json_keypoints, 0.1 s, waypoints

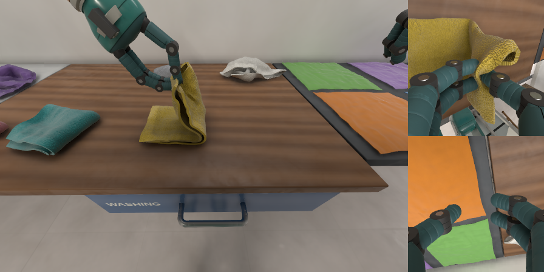R 463 -358 961, 20 0 -98, 16 99 4, 33, tips 0 -26 146, 12 24 147, -12 24 147. L 469 65 909, 0 -59 -80, 0 -80 59, 0, tips 0 13 146, 12 -4 145, -12 -3 145. Base. Head 0 45. Camera 189 0 1034, 71 0 -71, 0 -100 0
{"right": {"points": [438.7, -358.4, 1078.9, 458.7, -383.9, 960.4, 467.2, -331.9, 962.3], "thumb": [0.0, -25.5, 145.6], "index": [11.5, 24.4, 146.7], "middle": [-11.5, 24.3, 146.6]}, "left": {"points": [468.6, 136.8, 1005.5, 469.0, 57.4, 915.0, 469.0, 73.5, 903.1], "thumb": [0.0, 12.9, 145.9], "index": [11.5, -4.0, 145.2], "middle": [-11.5, -3.2, 145.0]}, "base": [0.0, 0.0, 0.000], "head": [0.001, 0.785]}

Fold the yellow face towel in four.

{"right": {"points": [437.7, -357.9, 1078.6, 457.4, -382.9, 960.0, 466.6, -331.2, 962.3], "thumb": [0.0, -25.3, 145.5], "index": [11.5, 24.1, 146.6], "middle": [-11.5, 24.4, 146.5]}, "left": {"points": [469.2, 152.7, 995.5, 469.5, 68.9, 909.0, 469.6, 84.4, 896.3], "thumb": [0.0, -1.0, 139.7], "index": [11.5, 4.2, 141.8], "middle": [-11.5, 4.1, 141.9]}, "base": [-0.1, -0.4, 0.000]}
